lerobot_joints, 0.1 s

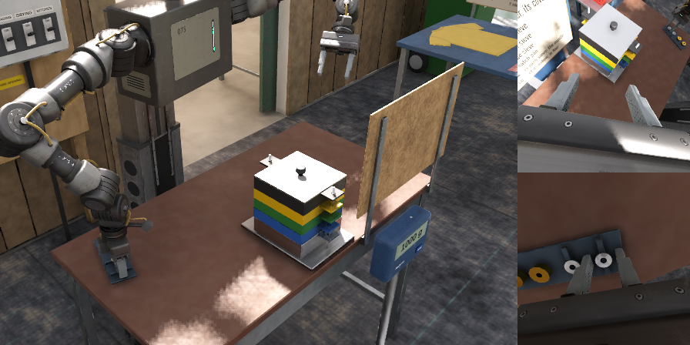R joints 71 81 -124 117 -42 -23 54, 250 -498 22, -1 0 -100, 88 -47 -1, 35. L joints 108 62 -96 122 -48 19 89, 487 209 399, 20 -67 -71, -96 -28 0, 71. Torso joints 830. Base. Camera 1163 -1184 1049, -47 69 -55, 82 57 1
{"right_j1.pos": 71.4, "right_j2.pos": 81.4, "right_j3.pos": -123.6, "right_j4.pos": 116.9, "right_j5.pos": -42.3, "right_j6.pos": -23.2, "right_j7.pos": 54.2, "right_grip.pos": 32, "left_j1.pos": 108.1, "left_j2.pos": 61.5, "left_j3.pos": -95.6, "left_j4.pos": 122.2, "left_j5.pos": -48.2, "left_j6.pos": 18.7, "left_j7.pos": 89.3, "left_grip.pos": 65, "t1.pos": 829.5, "forward.pos": 0.0, "left.pos": 0.0, "turn_left.pos": 0.0}

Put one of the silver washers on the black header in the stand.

{"right_j1.pos": 71.4, "right_j2.pos": 81.3, "right_j3.pos": -123.6, "right_j4.pos": 117.2, "right_j5.pos": -42.3, "right_j6.pos": -24.1, "right_j7.pos": 54.5, "right_grip.pos": 0, "left_j1.pos": 108.1, "left_j2.pos": 61.6, "left_j3.pos": -95.6, "left_j4.pos": 122.2, "left_j5.pos": -48.2, "left_j6.pos": 18.8, "left_j7.pos": 89.3, "left_grip.pos": 65, "t1.pos": 829.5, "forward.pos": 0.0, "left.pos": 0.0, "turn_left.pos": 0.0}
